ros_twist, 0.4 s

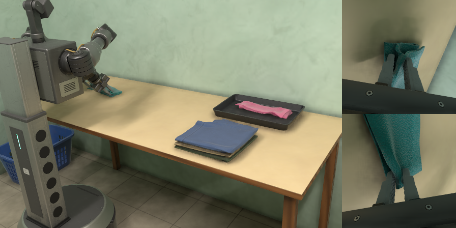R 501 18 30, 61 -14 -78, 76 -16 63, 15. L 548 241 31, 62 -14 -77, 76 -16 64, 19. Base. Camera -1057 -1583 797, 74 54 -39, 57 -82 -6

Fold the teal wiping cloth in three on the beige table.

right_twist: {linear: {x: -0.015, y: 0.001, z: 0.002}, angular: {x: 0.06, y: 0.26, z: 0.00}}
right_gripper: {position: 0.021}
left_twist: {linear: {x: -0.014, y: 0.003, z: 0.001}, angular: {x: 0.06, y: 0.26, z: 0.00}}
left_gripper: {position: 0.022}
cmd_vel: {linear: {x: 0.000, y: 0.000}, angular: {z: 0.000}}
